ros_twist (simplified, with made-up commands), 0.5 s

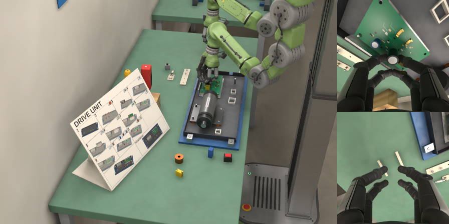R 414 -325 120, 0 0 -100, 41 91 0, 21, tips 19 -19 146, 18 19 147, -18 19 147, -18 -19 147. L 405 -27 68, 16 11 -98, -67 74 -2, 18, tips 18 16 145, 18 -17 146, -18 -5 141, -18 4 141. Base. Camera 201 1750 1246, 17 -78 -61, -98 -20 -2

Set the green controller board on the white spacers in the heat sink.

right_twist: {linear: {x: 0.000, y: 0.000, z: 0.000}, angular: {x: 0.00, y: 0.00, z: 0.00}}
right_gripper: {position: 0.022}
right_thumb: {thumb_x: 0.000, thumb_y: 0.000, thumb_z: 0.000}
right_index: {index_x: 0.000, index_y: 0.000, index_z: 0.000}
right_middle: {middle_x: 0.000, middle_y: 0.000, middle_z: 0.000}
right_ring: {ring_x: 0.000, ring_y: 0.000, ring_z: 0.000}
left_twist: {linear: {x: 0.000, y: 0.000, z: -0.008}, angular: {x: 0.00, y: 0.00, z: 0.00}}
left_gripper: {position: 0.021}
left_thumb: {thumb_x: 0.000, thumb_y: 0.065, thumb_z: 0.036}
left_index: {index_x: -0.002, index_y: -0.092, index_z: 0.064}
left_middle: {middle_x: 0.000, middle_y: -0.064, middle_z: 0.046}
left_ring: {ring_x: 0.000, ring_y: 0.061, ring_z: 0.045}
cmd_vel: {linear: {x: 0.000, y: 0.000}, angular: {z: 0.000}}
